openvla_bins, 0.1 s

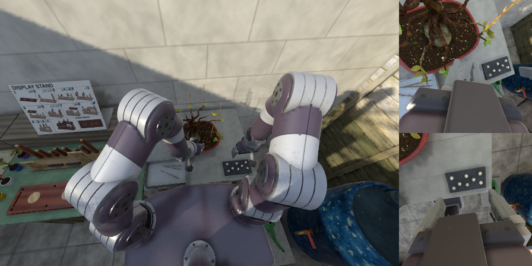R 225 105 751, 3 44 90, 99 -14 3, 94. L -1 65 755, 32 -2 95, 93 21 -31, 26. Base. Camera 893, 0 -55 -83

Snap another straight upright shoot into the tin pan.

128 128 128 128 128 128 255 135 123 129 139 132 140 71 128 128 128
